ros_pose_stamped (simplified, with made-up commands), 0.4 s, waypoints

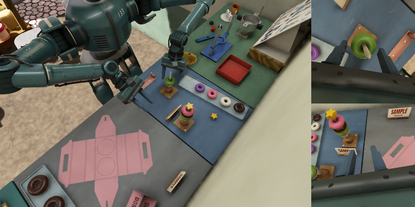R 477 -71 998, 71 31 -64, 40 -92 0, 34. L 389 136 922, 14 -24 -96, -85 -52 1, 69. Base. Camera 778 -269 1627, -40 31 -86, 62 78 0
right_pose: {position: {x: 0.4767, y: -0.0712, z: 0.9982}, orientation: {x: -0.886, y: -0.183, z: -0.417, w: 0.087}}
right_gripper: {position: 0.0339}
left_pose: {position: {x: 0.3892, y: 0.1362, z: 0.9224}, orientation: {x: 0.863, y: -0.485, z: 0.122, w: 0.072}}
left_gripper: {position: 0.0693}
base: {forward: 0.0000, left: 0.0000, turn_left: 0.000}

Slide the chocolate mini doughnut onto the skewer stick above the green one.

right_pose: {position: {x: 0.4764, y: -0.0710, z: 0.9984}, orientation: {x: -0.886, y: -0.183, z: -0.417, w: 0.087}}
left_pose: {position: {x: 0.3749, y: 0.1932, z: 0.9560}, orientation: {x: 0.866, y: -0.478, z: 0.129, w: 0.071}}
base: {forward: -0.0001, left: 0.0002, turn_left: 0.000}
